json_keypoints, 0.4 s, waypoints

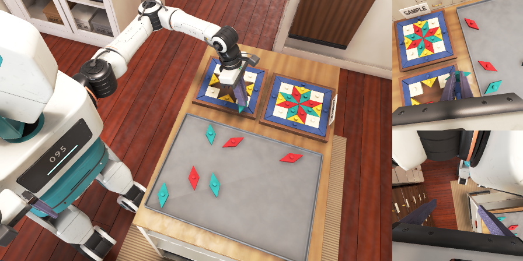R 213 -181 226, 0 0 -100, 0 100 0, 128. L 396 541 97, 37 4 -93, 14 -99 1, 13. Base. Camera 599 -66 936, -28 42 -86, 83 56 1
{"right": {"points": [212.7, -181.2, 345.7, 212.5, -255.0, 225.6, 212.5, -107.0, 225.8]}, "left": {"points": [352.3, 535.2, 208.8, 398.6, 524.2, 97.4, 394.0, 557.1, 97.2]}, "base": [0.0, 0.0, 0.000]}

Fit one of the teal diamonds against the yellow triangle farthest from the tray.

{"right": {"points": [212.8, -181.1, 346.2, 212.8, -255.1, 226.2, 212.8, -107.1, 226.2]}, "left": {"points": [278.7, 666.2, 197.3, 319.5, 643.8, 85.8, 324.7, 671.9, 85.7]}}
